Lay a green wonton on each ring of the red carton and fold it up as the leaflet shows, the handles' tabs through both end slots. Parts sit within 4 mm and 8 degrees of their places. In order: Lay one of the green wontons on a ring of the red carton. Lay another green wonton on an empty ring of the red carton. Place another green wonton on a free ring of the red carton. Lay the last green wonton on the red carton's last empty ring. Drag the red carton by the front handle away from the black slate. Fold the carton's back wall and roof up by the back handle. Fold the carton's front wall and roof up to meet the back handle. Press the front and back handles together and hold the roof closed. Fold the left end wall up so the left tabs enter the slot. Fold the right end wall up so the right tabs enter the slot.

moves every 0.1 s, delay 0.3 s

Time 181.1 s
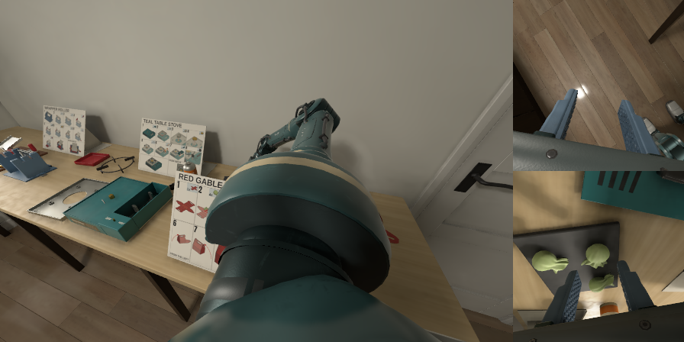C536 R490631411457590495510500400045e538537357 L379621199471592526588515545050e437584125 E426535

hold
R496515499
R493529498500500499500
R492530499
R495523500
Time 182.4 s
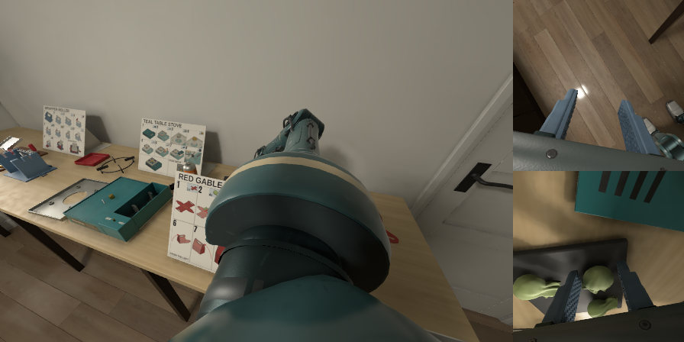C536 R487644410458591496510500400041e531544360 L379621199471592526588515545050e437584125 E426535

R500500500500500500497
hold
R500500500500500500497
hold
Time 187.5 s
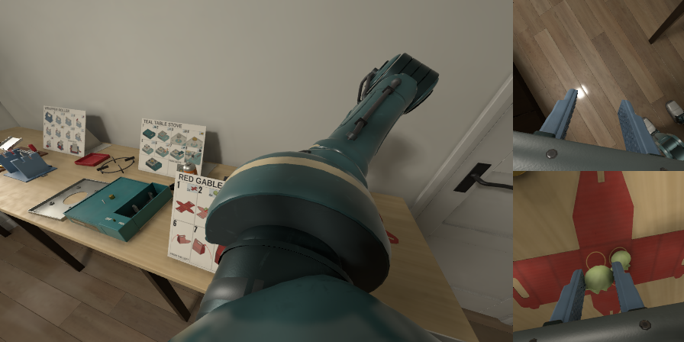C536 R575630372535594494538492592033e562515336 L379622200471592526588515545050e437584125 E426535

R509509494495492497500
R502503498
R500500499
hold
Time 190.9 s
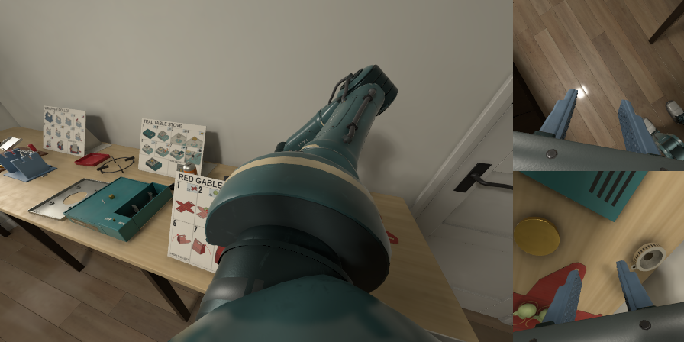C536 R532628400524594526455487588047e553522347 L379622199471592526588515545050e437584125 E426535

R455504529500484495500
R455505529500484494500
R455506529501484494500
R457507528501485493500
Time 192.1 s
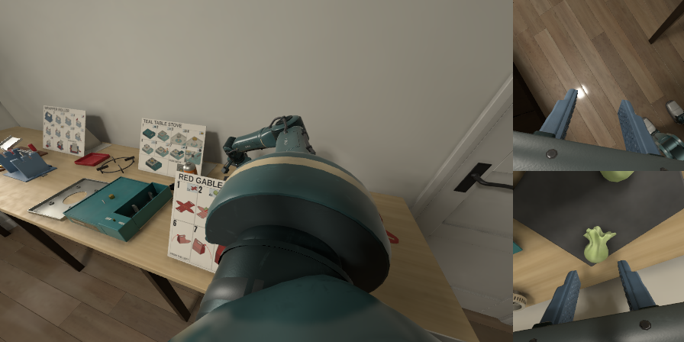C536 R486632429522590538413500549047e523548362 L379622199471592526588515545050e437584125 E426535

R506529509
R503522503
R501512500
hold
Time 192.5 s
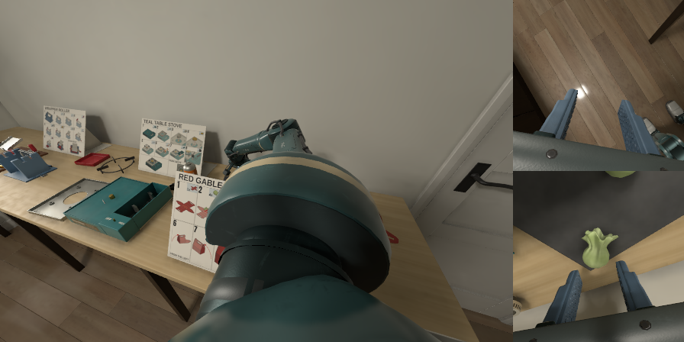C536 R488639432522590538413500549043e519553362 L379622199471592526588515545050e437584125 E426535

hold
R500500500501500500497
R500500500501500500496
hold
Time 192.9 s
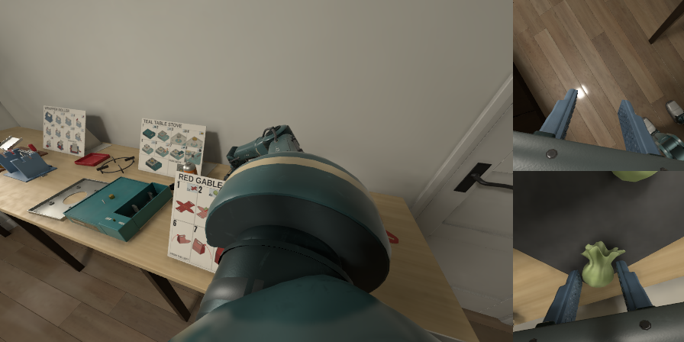C536 R488644432522590538413500549043e517555362 L379622199471592526588515545050e437584125 E426535

R500500500500500500497
hold
R500500500499500500497
hold
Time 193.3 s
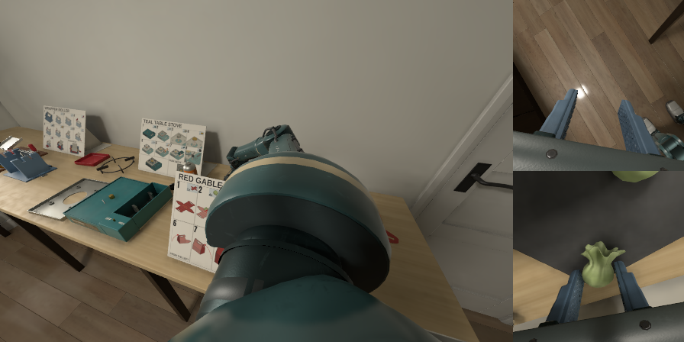C536 R488644432522589539413499549036e518555362 L379622199471592526588515545050e437584125 E426535

hold
hold
hold
R502484498500501501500
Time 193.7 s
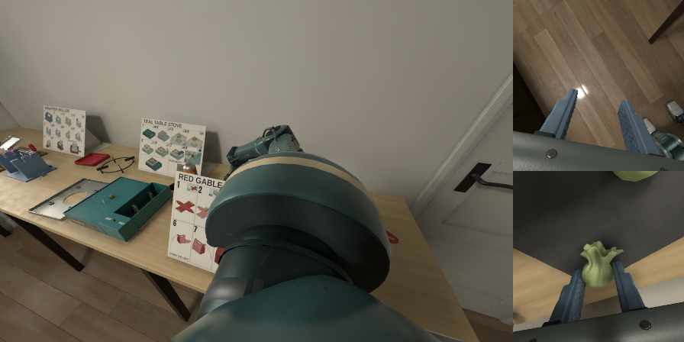C536 R488644432522590538413500549034e517555362 L379622199471592526588515545050e437584125 E426535

R507468495500502502500
R518464488501505504500
R529470480501509506500
R537479476500511508500
R540487473500512508500e539467484
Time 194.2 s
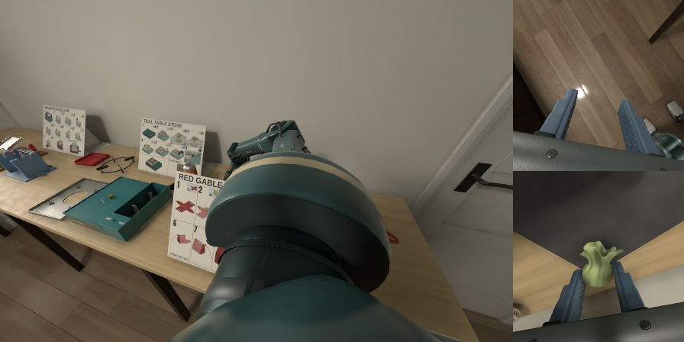C536 R490635431520590538414498551034e526546361 L379622199471592526588515545050e437584125 E426535

R542492472501513507500
R543494471501513507500
R544495471500513506500
R543496472500513505500
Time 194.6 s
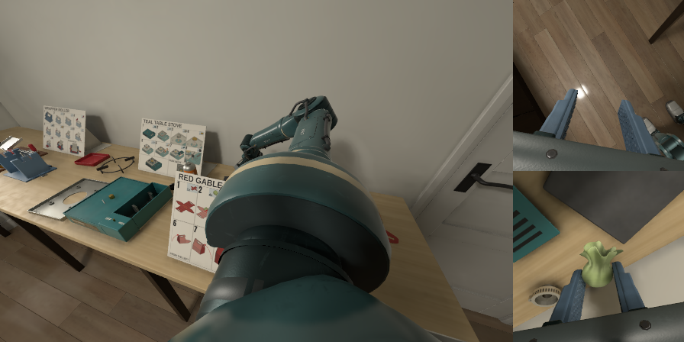C536 R507627420517591537425488565034e543531355 L379622200471592526588515545050e437584125 E426535

R543498472500513504500
R544499472500514503500e520483479
R544499471499514502500e519486479
R544500471499514501500e516486480
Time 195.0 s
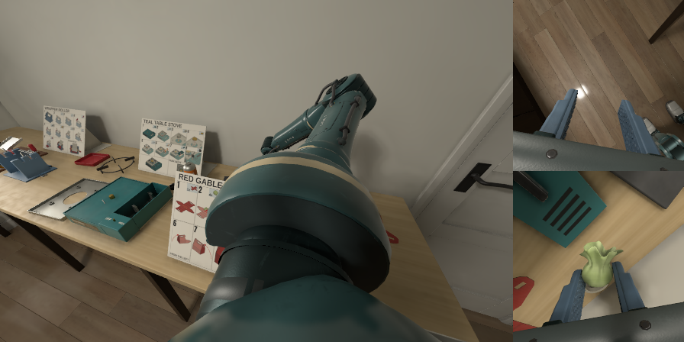C536 R526625408516592535440481578034e553520346 L379622200471592526588515545050e437584125 E426535

R545501471499514500500e513487482
R544501471498514500500e511489483
R544501471498515499500e510491484
R544503471497515498500e508494487
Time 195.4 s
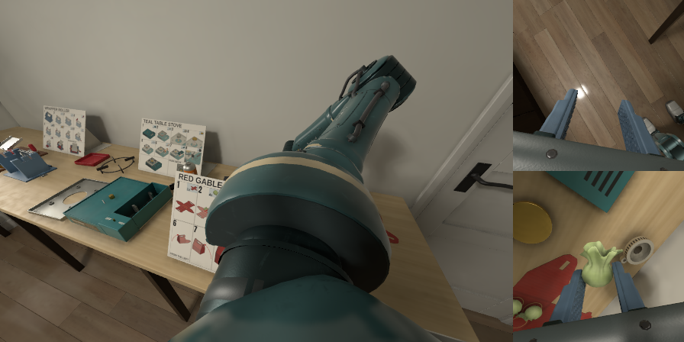C536 R545624395521593531459480589034e560514337 L379621200471592526588515545050e437584125 E426535

R544504471496515497500e506495490
R545504470495515497500e505496491
R545505470495515496500e504498494
R544507470494515495500e497499503
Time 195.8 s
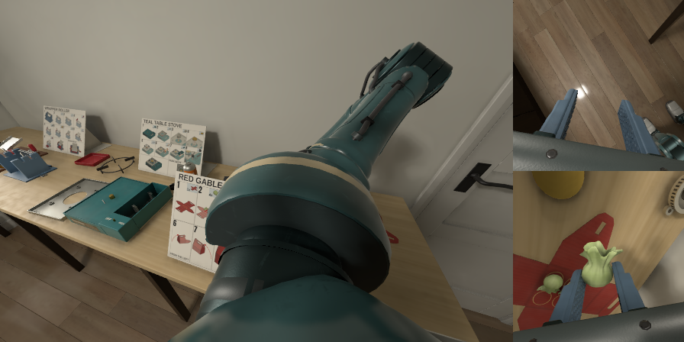C536 R565625382528593522480484597034e564510331 L379622200471592526588515545050e437584125 E426535

R543511470494516495500e492502511
R542514471494515495500e496510511
R535517476494512495500e502516508
R525518482495509496500
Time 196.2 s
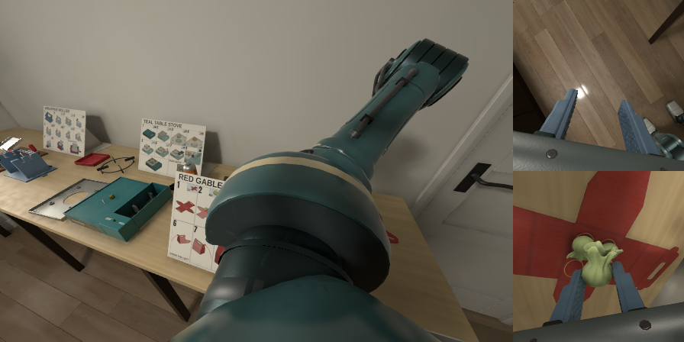C536 R585628368538592506502492600034e564510331 L379622200471592526588515545050e437584125 E426535

R513512491
R503503498499501499500
hold
hold
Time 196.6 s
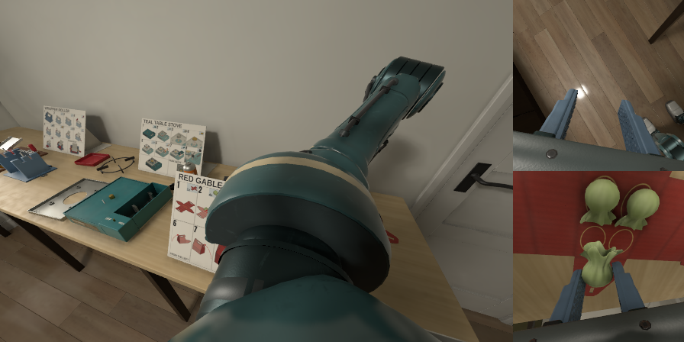C536 R598635359543590492519499598034e565517334 L379622199471592526588515545050e437584125 E426535

R501513499500501500500
R502524498500502500500
R501523499
R500516500
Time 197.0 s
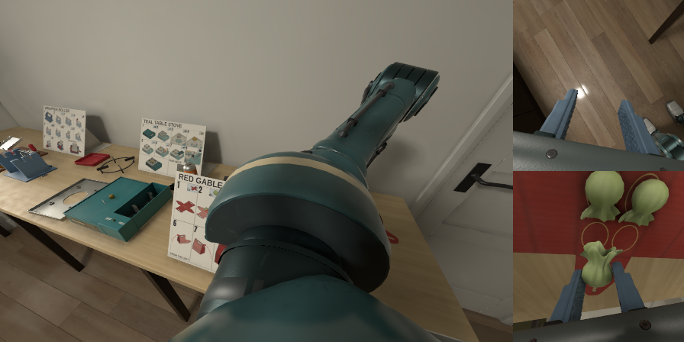C536 R598636359544590492519499598034e564519335 L379622200471592526588515545050e437584125 E426535

R499508500
hold
R500500500
hold
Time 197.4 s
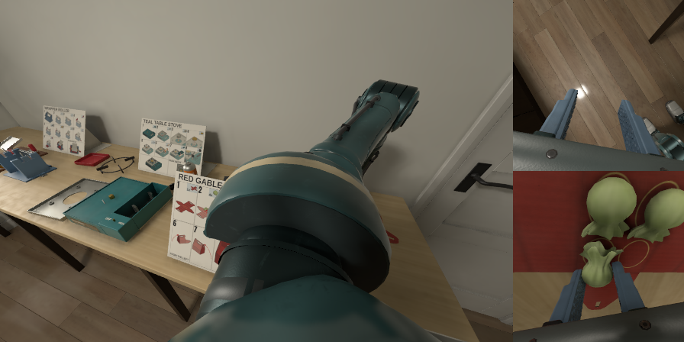C536 R599645358544590491520500598034e563525339 L379622199471592526588515545050e437584125 E426535

hold
R501501500e506503495
R501502501499501501504e508504493
R501502500e505503496
R500499500500500500500e502500498
R500488500
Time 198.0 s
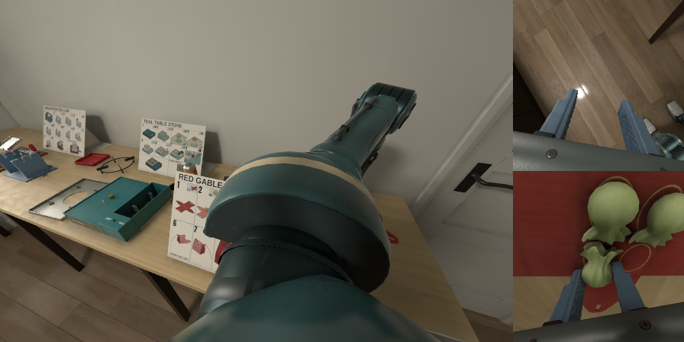C536 R599645358544590491521500598034e565526337 L379622199471592526588515545050e437584125 E426535

R499478502501499500500
R493476509501495501500
R486479517502490503504
R479486525503486504500
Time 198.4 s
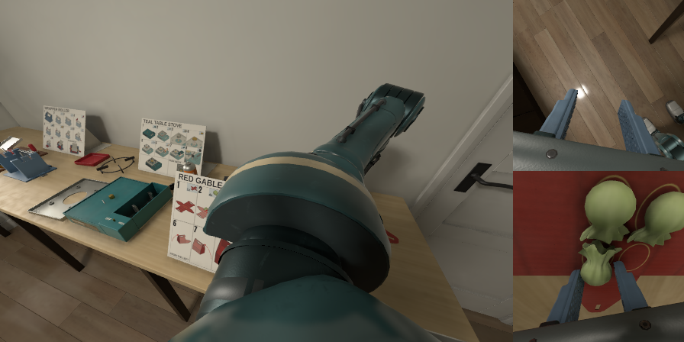C536 R599642358543590491521500598038e566522335 L379622199471592526588515545050e437584125 E426535

R475493530503483504500e499495499
R473497531503482504500e499498500
R473497531504482504503e499500501
R471496530504482504500
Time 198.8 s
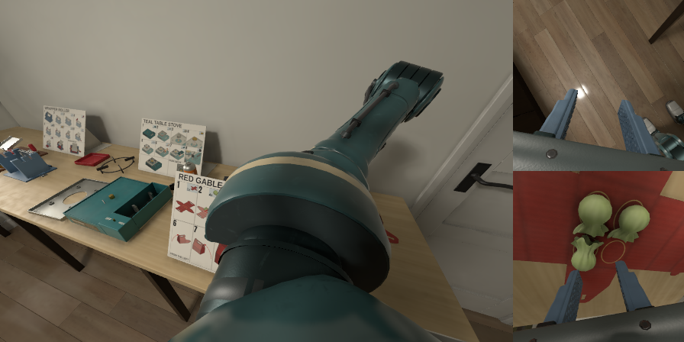C536 R592634367540592501504497600042e565516334 L379622200471592526588515545050e437584125 E426535

R469496530503482504500
R467497529503481503500
R465497528503481502500e496503506
R463497527503481502500e496504506
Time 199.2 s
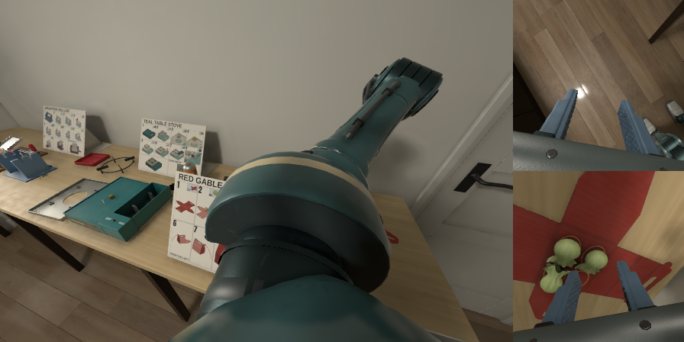C536 R579633380532594516477492597045e564516335 L379622200471592526588515545050e437584125 E426535

R460497527502481501500e494504508
R459497525502482500500
R457498523502482500500
R456498521502481499500
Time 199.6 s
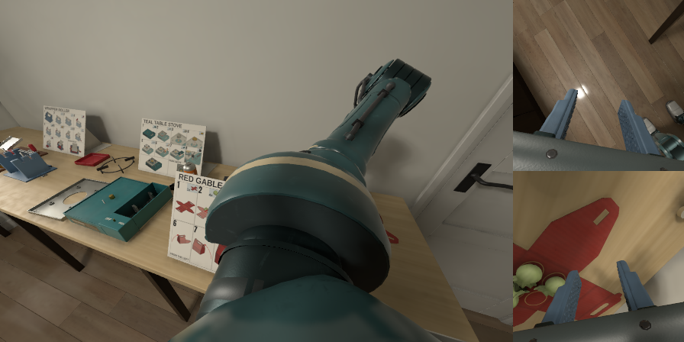C536 R563632393522594527450487586045e561517338 L379622200471592526588515545050e437584125 E426535

R455498519501481499500e491509511
R455498516501481499500
R455499514501481499500
R455499511500481498500
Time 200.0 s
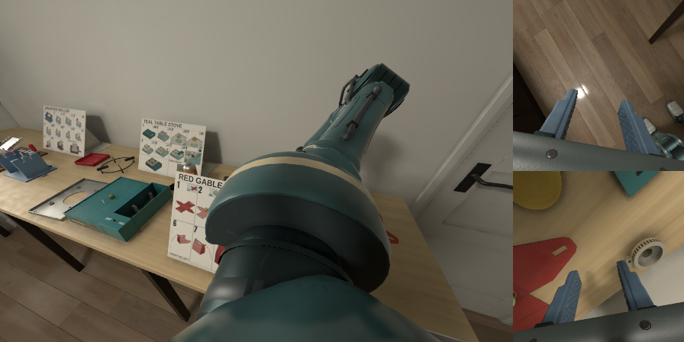C536 R544631403514593535428485568045e557520343 L379622199471592526588515545050e437584125 E426535

R454500508500482497500
R454500505500482497500e488511511
R455500504500481498500e490514510
R455500504500481498500
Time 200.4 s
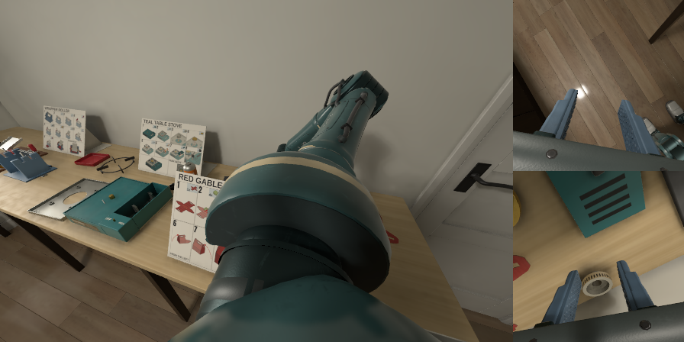C536 R524630408505593538411487544045e551523348 L379622200471592526588515545050e437584125 E426535

R455501503500481498500
R457502503501482497500
R459501503502482497500
R460501502502481498500
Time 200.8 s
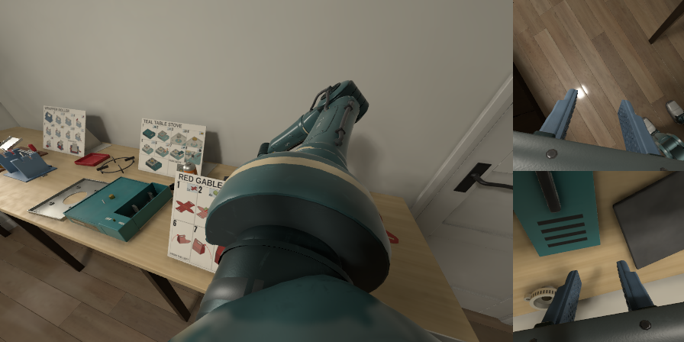C536 R504630410498593538402491517045e546529353 L379622200471592526588515545050e437584125 E426535

R460501503502482498500
R461502503503482498500
R462502503504482498500
R464502502503482498500
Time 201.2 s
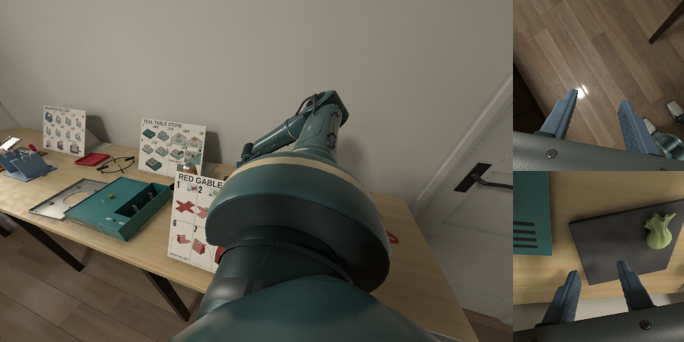C536 R486631411490592538401495488045e539535357 L379622200471592526588515545050e437584125 E426535

R468501502503485498500
R481501501502491499500
hold
R500499500
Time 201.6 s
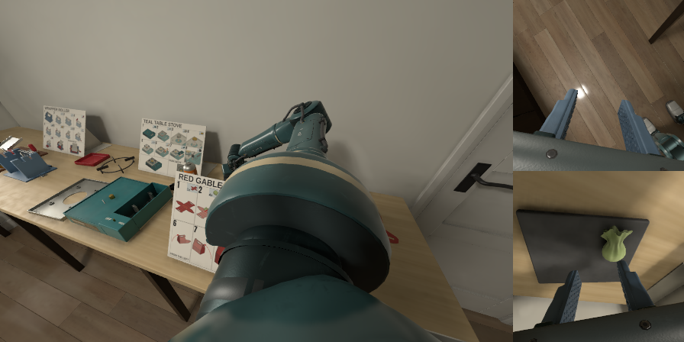C536 R469632413483591539408499462045e532541360 L379622199471592526588515545050e437584125 E426535

hold
R500502501
R499514506
R497527510
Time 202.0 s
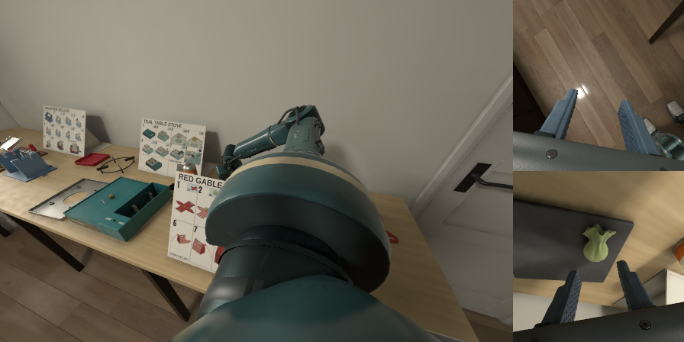C536 R466632413481590539410500457045e532541360 L379622200471592526588515545050e437584125 E426535

R497529507
R499522503
R500511501
R500504500
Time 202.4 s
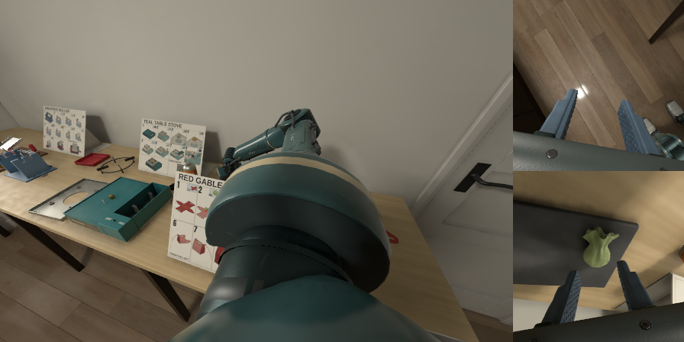C536 R465640415481590539410500457045e527546361 L379622199471592526588515545050e437584125 E426535

hold
R500500500500500500497
hold
R500499500500500500497
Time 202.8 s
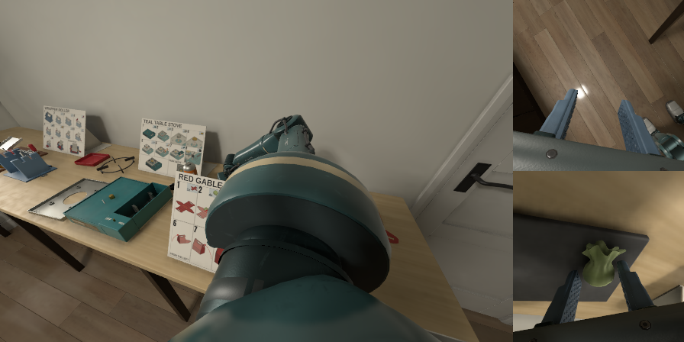C536 R465644416481590539410500457045e525548361 L379622199471592526588515545050e437584125 E426535

hold
R500500500500500500497
hold
R500500500500500500497
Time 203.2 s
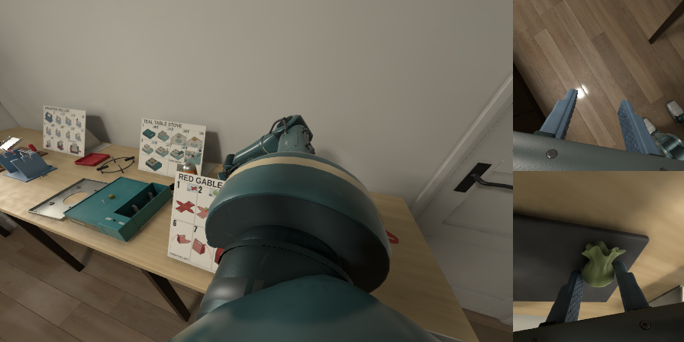C536 R465644416481590539410500457039e525548361 L379622199471592526588515545050e437584125 E426535

hold
hold
hold
R503483499500501500500
R508466497499503501500
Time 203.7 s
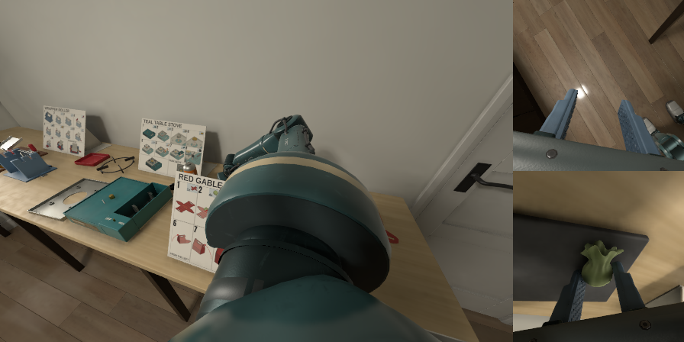C536 R465644416481590539410500457034e525548361 L379622199471592526588515545050e437584125 E426535

R520460493498509501500
R530463490496514501500e531474490
R537471488496516502500
R541481486497518502500
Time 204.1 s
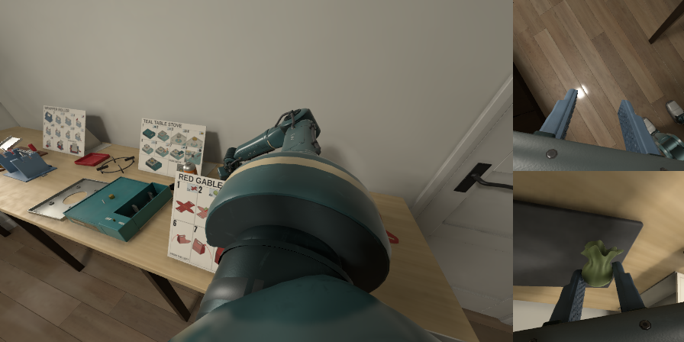C536 R469632414483591539407499463034e532541360 L379622200471592526588515545050e437584125 E426535

R542487486497518502500
R541490487497518502500
R542493487498519502500
R541495487499518503500e520484483
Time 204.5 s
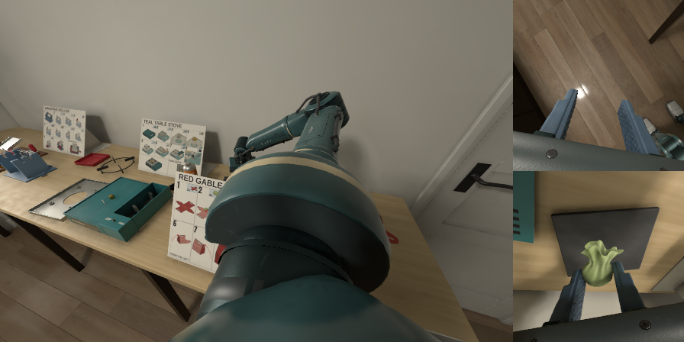C536 R486622409491592538401495489034e545530354 L379622199471592526588515545050e437584125 E426535

R541496487499518503500e520486482
R541497486499518502500e519487482
R542499486499519502500
R541500487500519503500
